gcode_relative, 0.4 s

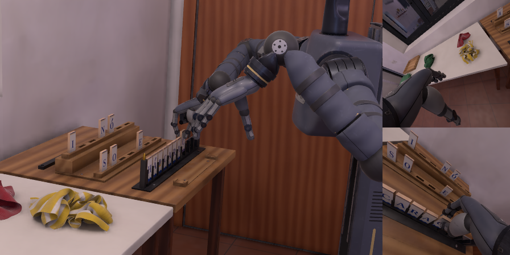R 447 -274 92, 4 -2 -100, 91 -41 4, 3, tips 15 37 124, 24 55 125, 6 56 125, -10 43 56, -22 41 51. L 381 438 294, 0 0 -100, -100 0 0, 96, tips 15 12 123, 21 -106 124, 4 -106 125, -13 -107 122, -28 -104 102. Base. Camera 515 1777 654, -5 -97 -25, -100 3 6

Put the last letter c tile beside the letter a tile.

T1 G91 G1 X0.0 Y0.1 Z-13.1 A0.0 B0.0 C0.0 S11.8
T1 M100 (thumb) -0.8 -13.3 2.9
T1 M100 (index) 1.4 9.4 2.1
T1 M100 (middle) 0.4 8.7 2.2
